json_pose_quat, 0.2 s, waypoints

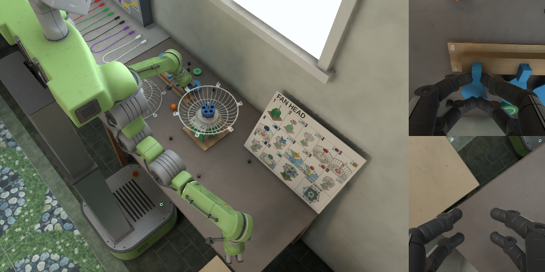R 122 -669 98, 0 1 -100, 56 83 1, 36, tips 19 -26 147, 18 26 146, -18 26 147, -18 -26 147. L 503 22 51, 35 0 -93, 0 100 0, 6, tips 18 10 147, 18 -12 146, -18 -5 145, -18 5 145. Base. Camera -165 -854 1350, 35 40 -84, 75 -66 0
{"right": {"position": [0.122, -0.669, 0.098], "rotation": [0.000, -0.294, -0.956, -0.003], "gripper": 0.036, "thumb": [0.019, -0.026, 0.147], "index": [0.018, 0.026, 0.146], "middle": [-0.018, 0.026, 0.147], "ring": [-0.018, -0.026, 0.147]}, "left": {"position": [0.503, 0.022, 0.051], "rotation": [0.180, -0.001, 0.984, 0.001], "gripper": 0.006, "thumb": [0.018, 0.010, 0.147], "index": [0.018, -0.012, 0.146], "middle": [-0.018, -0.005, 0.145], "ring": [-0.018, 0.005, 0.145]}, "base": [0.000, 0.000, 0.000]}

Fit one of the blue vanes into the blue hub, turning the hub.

{"right": {"ring": [-0.018, -0.025, 0.147]}, "left": {"position": [0.504, 0.022, 0.072], "rotation": [0.179, -0.002, 0.984, 0.000], "gripper": 0.000, "thumb": [0.018, 0.002, 0.144], "index": [0.018, 0.000, 0.142], "middle": [-0.018, 0.003, 0.142], "ring": [-0.018, -0.003, 0.142]}}
